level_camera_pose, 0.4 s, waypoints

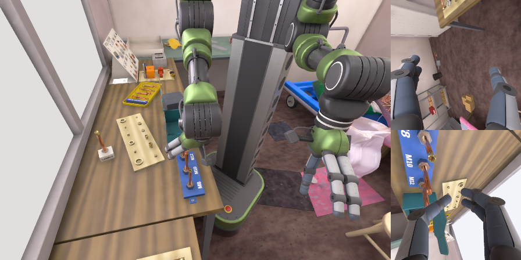R -55 434 396, -55 80 24, -72 -31 -62, 17, tips 0 -17 145, 12 17 146, -12 17 146. L 262 344 193, -13 71 -70, 13 71 69, 126, tips 0 75 145, 12 -74 147, -12 -74 147. Base. Camera 601, 1 65 76, 100 -1 0
R486609349445580524428469438017t500500500i500500500m500500500 L565586298487571430513571569126t500500500i500500500m500500500 B500500500

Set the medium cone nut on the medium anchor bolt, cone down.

R453623372480597515407486465020t500498501i500501501m500501501
